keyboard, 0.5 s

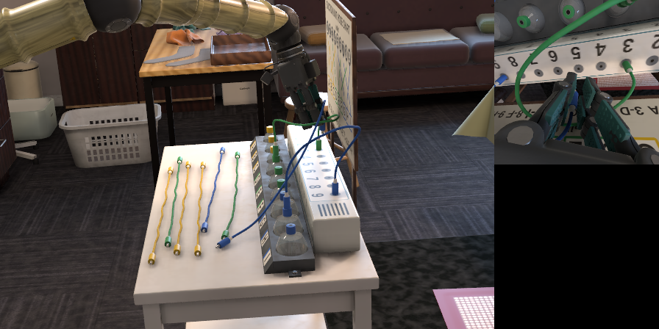R 122 533 1806, 29 95 -13, 41 0 91, 13. Base. Camera 1515, -2 33 94, 100 6 0

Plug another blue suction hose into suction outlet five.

> d1 f11 s1 x6
